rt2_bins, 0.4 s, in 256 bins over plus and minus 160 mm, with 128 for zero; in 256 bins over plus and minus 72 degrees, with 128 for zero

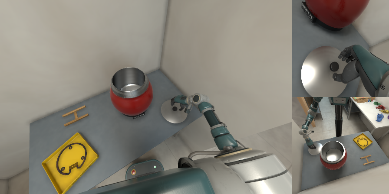R 463 -330 89, -1 -1 -100, 82 57 -1, 52, tips 15 13 124, 21 80 125, 4 80 125, -13 81 122, -28 83 109. Base. Head -12 56. Camera 122 -20 817, 55 -11 -83, -21 -98 0

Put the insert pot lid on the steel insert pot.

0 130 128 114 128 128 128 117 128 128 128 128 128 128 128 128 128 128 128 128 128 128 128 128 128 128 128 128
